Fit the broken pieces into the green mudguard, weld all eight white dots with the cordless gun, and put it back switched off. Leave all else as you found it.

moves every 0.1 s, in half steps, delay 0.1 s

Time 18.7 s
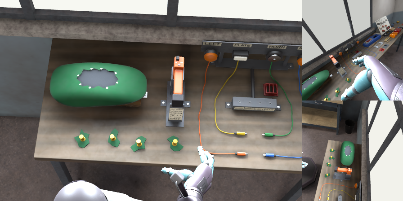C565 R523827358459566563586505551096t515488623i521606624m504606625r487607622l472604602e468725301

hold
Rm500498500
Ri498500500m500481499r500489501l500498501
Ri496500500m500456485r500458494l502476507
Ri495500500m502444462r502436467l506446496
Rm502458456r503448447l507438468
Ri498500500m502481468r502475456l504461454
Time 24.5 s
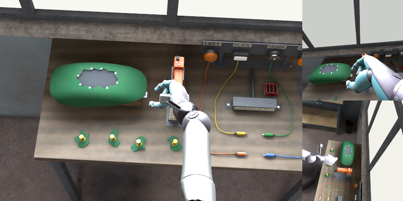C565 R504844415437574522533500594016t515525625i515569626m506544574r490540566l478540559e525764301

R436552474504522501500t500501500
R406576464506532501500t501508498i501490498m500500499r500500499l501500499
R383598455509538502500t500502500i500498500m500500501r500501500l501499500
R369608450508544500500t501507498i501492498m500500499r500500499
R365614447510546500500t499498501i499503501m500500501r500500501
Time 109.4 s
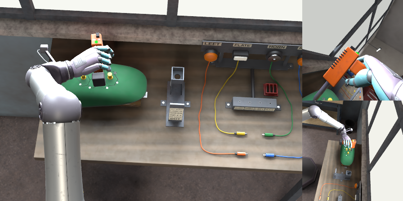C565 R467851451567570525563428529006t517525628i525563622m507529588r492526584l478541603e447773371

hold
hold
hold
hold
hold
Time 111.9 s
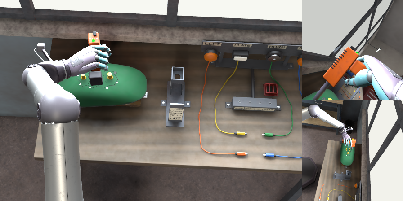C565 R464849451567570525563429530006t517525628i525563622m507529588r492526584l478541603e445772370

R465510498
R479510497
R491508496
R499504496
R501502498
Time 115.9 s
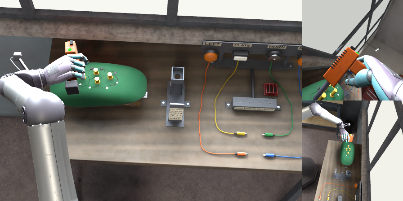C565 R447852444567570525563429529006t517525628i525563622m507529588r492526584l478541603e436775371

hold
hold
hold
hold
hold
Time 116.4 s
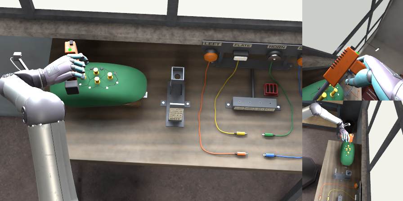C565 R447852444567570525564429529006t517525628i525563622m507529588r492526584l478541603e436775371

hold
hold
hold
hold
hold
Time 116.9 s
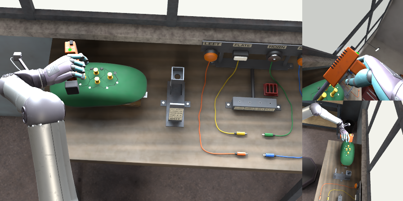C565 R447852444567570525564429530006t517525628i525563622m507529588r492526584l478541603e436774370

hold
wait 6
R503496497
R503490497
R506484490
R508480480
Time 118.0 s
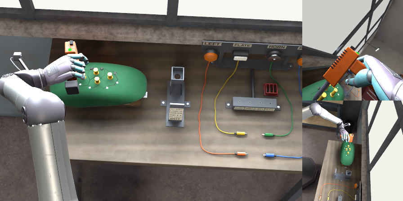C565 R447852444567570525564429530006t517525628i525563622m507529588r492526584l478541603e437774370

R510482465
R513488452
R513500452
R513506460
R509510475
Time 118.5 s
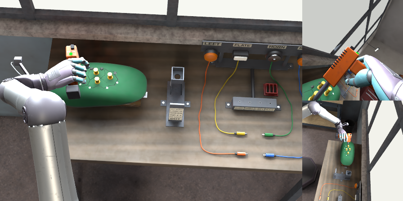C565 R449850437567570526563428530006t517525628i525563622m507529588r492526584l478541603e438769368

R505510487
hold
hold
hold
hold
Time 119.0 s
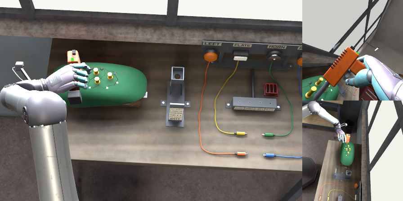C565 R450852435567570525563429530006t517525628i525563622m507529588r492526584l478541603e439769368

hold
hold
hold
hold
hold
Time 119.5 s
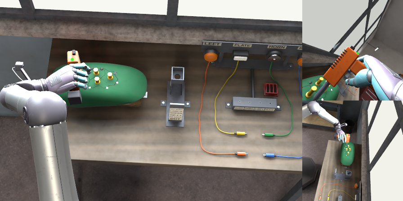C565 R450852435567570525564429530006t517525628i525563622m507529588r492526584l478541603e439769368

hold
hold
hold
hold
hold
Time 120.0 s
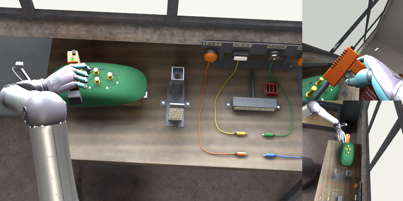C565 R450852435567570525564429530006t517525628i525563622m507529588r492526584l478541603e439769368

hold
hold
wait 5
R501496498
R503490497
R509484496e512494497
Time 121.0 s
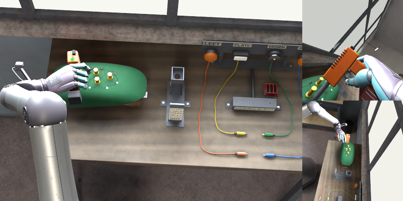C565 R450852435567570525564429530006t517525628i525563622m507529588r492526584l478541603e439769368

R519480492
R533480484
R545486479
R545496479
R537506483
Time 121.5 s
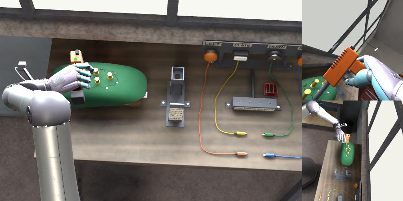C565 R455849433567570525563429530006t517525628i525563622m507529588r492526584l478541603e443766367

R524510490
R513510493
hold
hold
hold
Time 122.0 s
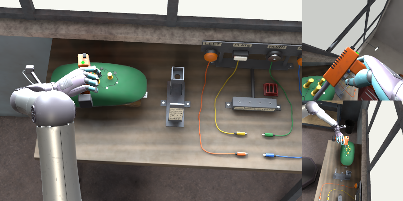C565 R458851432567570525563429530006t517525628i525563622m507529588r492526584l478541603e444766367

hold
hold
hold
hold
hold
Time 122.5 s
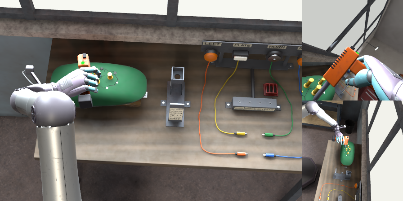C565 R458851432567570525564429530006t517525628i525563622m507529588r492526584l478541603e444766367

hold
hold
hold
hold
hold
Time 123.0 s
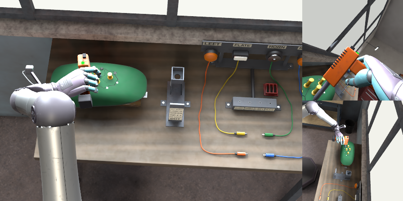C565 R458851432567570525564429530006t517525628i525563622m507529588r492526584l478541603e444766367

hold
hold
hold
hold
hold
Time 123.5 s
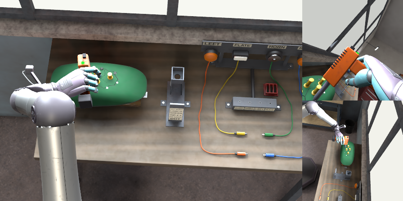C565 R458851432567570525564429530006t517525628i525563622m507529588r492526583l478541603e444766367

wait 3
R502496500
R504492499
R510484498
R520480497
R536480496
R554488496
R567496497
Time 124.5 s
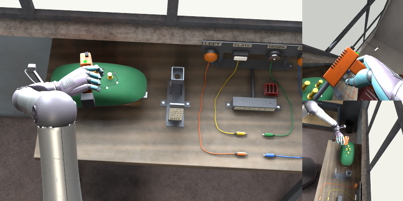C565 R464849432567570525563429530006t517525628i525563622m507529588r492526583l478541603e446764366

R571500498
R559506497
R542510496
R524512497
R512510497
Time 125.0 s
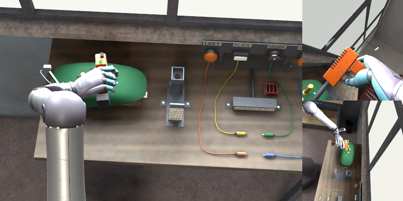C565 R473850432567570525563429530006t517525628i525563622m507529588r492526583l478541603e451763365

hold
hold
R501500498
hold
hold
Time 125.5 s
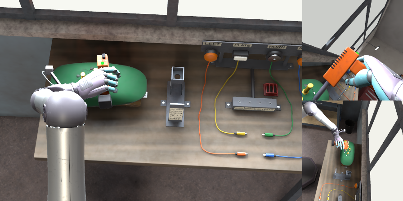C565 R473851432567570525563429530006t517525628i525563622m507529588r492526583l478541603e451763366

hold
hold
hold
hold
hold
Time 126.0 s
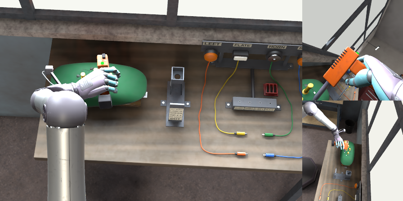C565 R473851432567570525564429530006t517525628i525563622m507529588r492526583l478541603e451763366

hold
hold
hold
hold
hold
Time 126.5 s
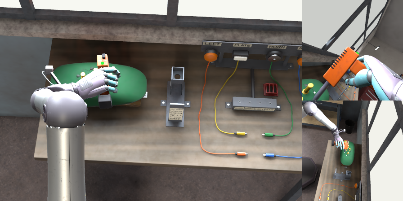C565 R473851432567570525564429530006t517525628i525563622m507529588r492526583l478541603e451763366

hold
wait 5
R501494498
R504490499
R509486504
R518482508
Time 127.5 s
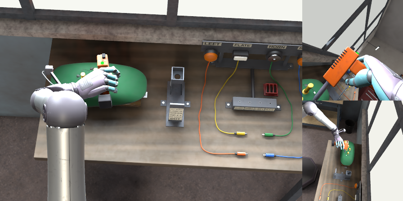C565 R473851432567570525563429530006t517525628i525563622m507529588r492526583l478541603e451763365

R533486517
R545494525
R545504525
R537512520
R523514511
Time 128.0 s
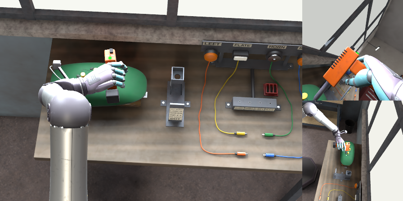C565 R480850437567570525563429530006t517525628i525563622m507529588r492526583l478541603e454764366

R513512505
hold
hold
hold
hold
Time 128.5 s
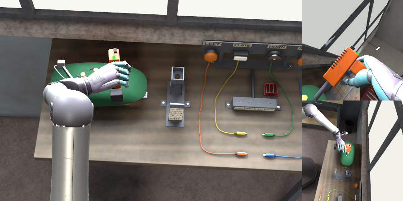C565 R482852437567570525563428530006t517525628i525563622m507529588r492526583l478541603e455765367

hold
hold
hold
hold
hold
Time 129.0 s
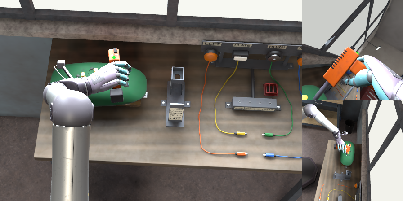C565 R482852437567570525563429530006t517525628i525563622m507529588r492526583l478541603e455765367

hold
hold
hold
hold
hold
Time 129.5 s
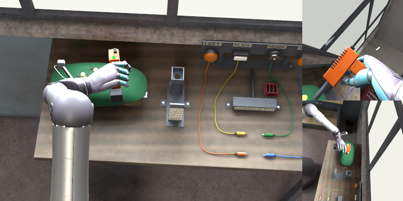C565 R481852437567570525564429530006t517525628i525563622m507529588r492526583l478541603e455765367

hold
hold
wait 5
R501492498
R503484497
R516472498
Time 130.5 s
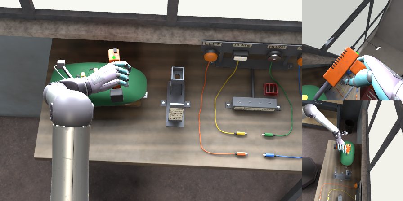C565 R481852437567570525564429530006t517525628i525563622m507529588r492526583l478541603e455765366

R533460503500502500500
R567456507500504500500
R597458512500508500500
R625460516500510500500
R640462519500510502500
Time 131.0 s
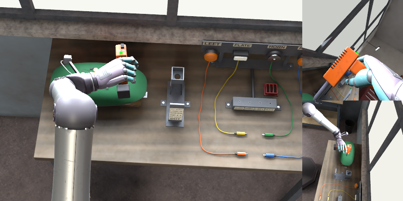C565 R492846439568570523564428528006t517525628i525563622m507529588r492526583l478541603e460761363

R648464519500510502500
R650466517500510502500
R643468516502510500500
R633476516502510500500e555516498
R606496512
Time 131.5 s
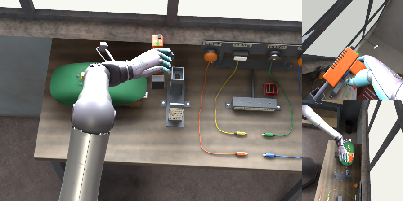C565 R520839443569570519566429524006t517525628i525563622m507529588r492526583l478541603e470761361

R576518507
R542544503500502500500
R518564500
R504580499
R500592498
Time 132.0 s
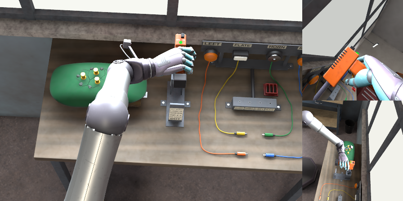C565 R532848445570570517566428522006t517525628i525563622m507529588r492526583l478541603e475768365

R500598498
R499596496
R499580496
R499558496
R499534496
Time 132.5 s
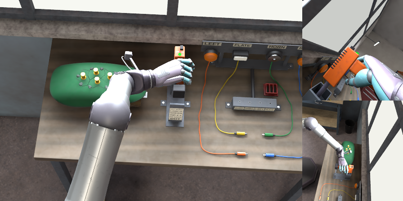C565 R532865445570570517566428522006t517525628i525563622m507529588r492526583l478541603e476781371

hold
hold
hold
hold
hold
R500496498
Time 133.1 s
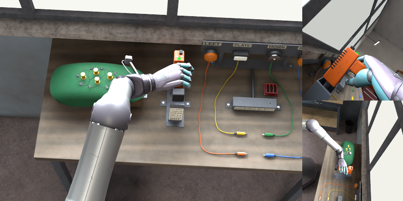C565 R532867444570570517566428522006t517525628i525563622m507529588r492526583l478541603e476782371

R498496499
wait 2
R498498499
R500502498
R500510498502502501500
R499518496
R499524496
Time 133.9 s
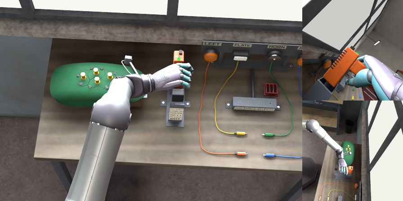C565 R532869444570570517567428521006t517525628i525563622m507529588r492526583l478541603e476784372

R499526496
R500530498
R500530498500500500500
R498528500
R500518498
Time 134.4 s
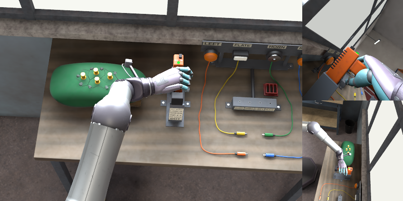C565 R532875444570570517567428520006t517525628i525563622m507529588r492526583l478541603e475789373

R500510498
R500504498
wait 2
R500498498t498508499i500498500m500499498r500499497
Rt499503500i500499500m500500499r500499499l501500500
Rt500499500i500501500m500501500r500501500l500501500
Rt500497499i500503500m500503501r499502501l499502500
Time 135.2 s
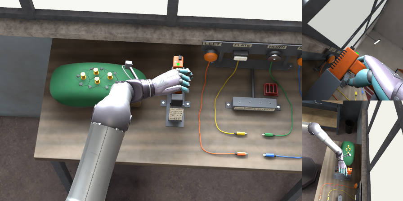C565 R532876444570569517566428520009t518523628i525564622m506530588r492526584l478542603e475790374

Rt500496499i501505500m500504502r499503501l498504500
Rt498484496i500521503m498523523r497524523l495530506
Rt498477496i500538502m497558534r496557534l499544506
Rt498483497i497534501m498556529r496567530l500548501
Rt498493499i496515499m500530513r499535513l500523499
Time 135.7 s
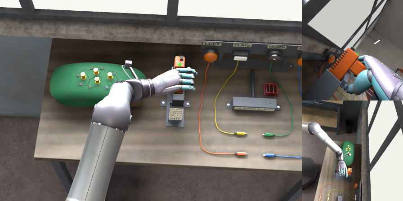C565 R532876445570570517567428520071t516503624i525600625m504578622r487576619l474585610e475790374

Rt499500500i496496500m500510503r500513502l499507499
Rt499502501i498489501
Ri499490501m500503501r500502501
Rt500501500i500493500m500502500
Rr500501500
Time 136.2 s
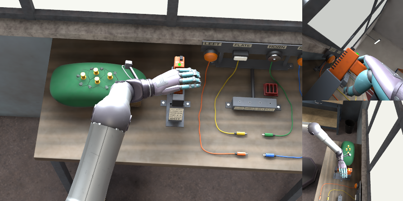C565 R532876444570570517567428520070t515504624i521589625m504589625r487589622l473591609e475790374

Rm500501500
hold
R500498498
R493492496
R484482493
R467466489
R452452487
R439440485
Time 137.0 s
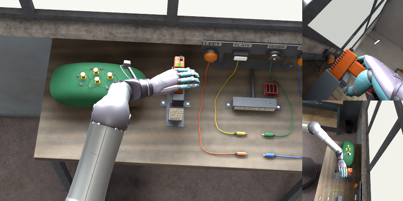C565 R528873443570570517567428520070t515504624i521589625m504589625r487589621l473591609e474786373

R434434482
R434432482
R436434482
R447446486
R460460489
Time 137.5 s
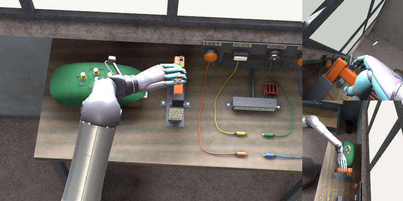C565 R515860441570570517567428520070t515504624i521589625m504589625r487589621l473591609e468774370

R477476491
hold
hold
hold
hold
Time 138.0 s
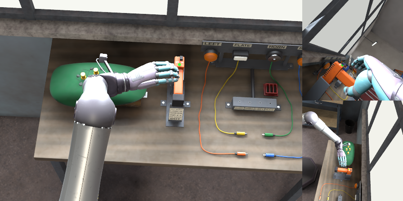C565 R512857440570570517567428520070t515504624i521590625m504589625r487589621l473591609e467772369

Ri499501500m500499500
Rt500496501i498505501m500489498r500493499l500499500
Rt500490500i496511500m501466482r501470490l502481502
Rt500486499i495514498m502459463r502453466l506456490
Rt500488498i496511498m502468458r503461450l507450464
Rm501487470r501481458l503469454
Rr501497478l500493465
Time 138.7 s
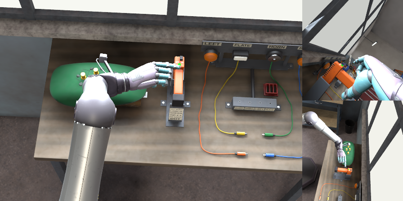C565 R512857440570570517567428520071t515489623i515606624m506544582r490540574l479537578e467772369

Rm500499494l499502483
Rm500500496r500500498l500502495
R502498500502500500500t501508502i500492502r500500498l501500496
R505494505509498504500t501517502i500483502
R513488511521496510500t500516501i500484501
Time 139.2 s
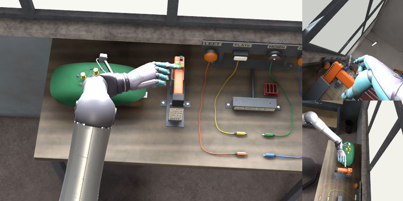C565 R513857440570570518567428520061t515495624i515598626m506544575r490540566l479539560e467772369

R527480527540492523500t500512500i500488500
R538472538560486535500t500510500i500489500
R549466552574480546500t500503500i500498500e567468462
R554466555582476551500t500512500i500489500m500500498r500500499l500500499e577474460
R551474554577476550500t500502500i500497500m501500500r500500501l501500500
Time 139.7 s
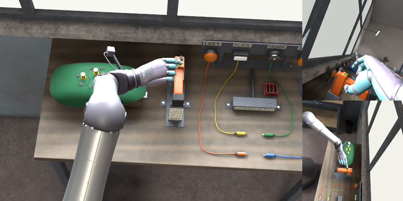C565 R519853449551570550580441502038t515510625i515583626m506544574r490540566l479539560e476767364

R543490545566476544500t500503500i500495500l501500500
R530510532546482530500t500502500m500500501r500500501
R516528517529488518500t500515498i501484497m500500499r500501498l500500499
R508538506t500502500i500499500m499500500r500501500l499500500
R502538501t500499500
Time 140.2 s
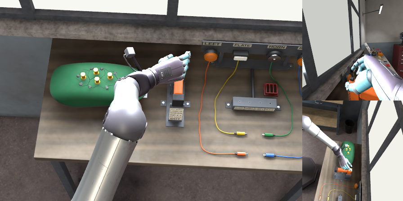C565 R524854457530559575591459496019t515522624i516569624m506544574r490540565l479539559e485770362

R501530498m500500501r500500501l500500501
R500520498
R500512498l501500500
hold
hold
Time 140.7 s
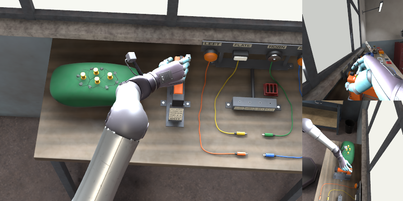C565 R524859457530558575591459496029t515516625i515577626m506544575r490541566l479539560e486773363

R500498498
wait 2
Rt500511500i500489500
Rt500513500i500488500
Rt500512500i500487500
Rt500505500
Rt500504498i500494498m500500499r500500499
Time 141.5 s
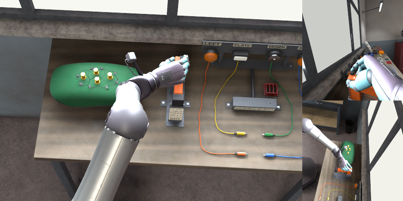C565 R524859457530558575591459496015t515526625i515567626m506544575r490541566l479539560e486773363

Rt501511496i502488496m500500497r500500497l500500498
Rt501518494i503483494
Ri502487496m500500497r500500497l501500497
Rt500511497i501491497m500500497r500500497
Rt500512497i501490497m500500497r500500497l501501497
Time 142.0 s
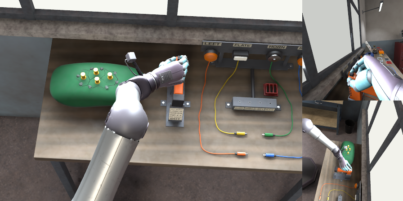C565 R524859457530558575591459496006t516531623i516559624m506544571r490540563l479539557e486773363

Ri502489496m500500497r500500497
R499498496t501514496i502488496m500500497r500500497l500500498
R497498497t501515496m500500497l500500498
R495498497m500500497r500501497l500500498
hold
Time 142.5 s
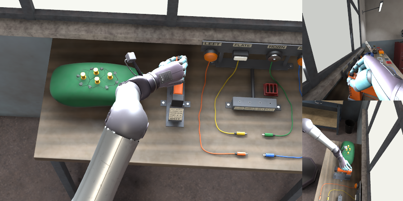C565 R523859457530558575591459496005t516531623i516559624m507544566r490541558l479540553e486773363

R494498499i502487496m500500497l500501498
hold
Ri502486495m500501498r499501499
hold
hold
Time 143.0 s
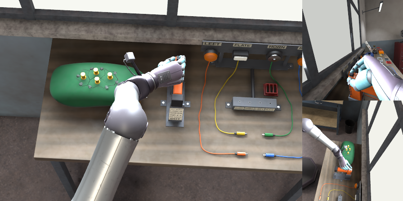C565 R523859457530558575591459495005t516531624i516559625m507545563r490542557l478541551e486773363

R501498498t500509498i501492498
R503498497t500501500i500499500
R505498497t500498500i500502500m500499500r501500500
R507498496t500496500i500504500
R507498496t500493500i500509500m500500502r500500502l500499502
Rt499492500i499510500m500500504r500497503l500499503
